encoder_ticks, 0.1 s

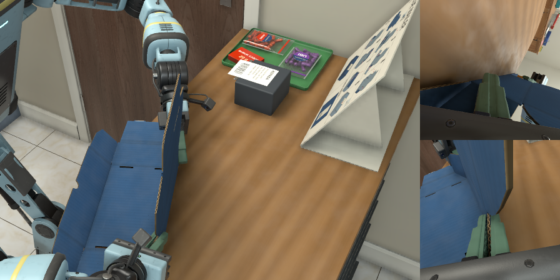R joints 82 34 -63 57 -46 71 -88, 605 -154 61, 0 93 -37, 100 0 -1, 5. L joints 84 47 -83 104 -104 23 -98, 550 85 40, 43 -74 -51, 26 -44 86, 0. Torso joints 452. Base. Camera 933 -725 923, -27 68 -68, 93 36 0
2980,2440,1330,2702,1522,2858,1051,5,3005,2588,1107,3229,868,2307,938,0,452,0,0,2048

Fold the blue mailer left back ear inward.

2975,2440,1331,2716,1523,2841,1054,0,2992,2530,1134,3202,774,2336,1075,0,452,0,0,2048
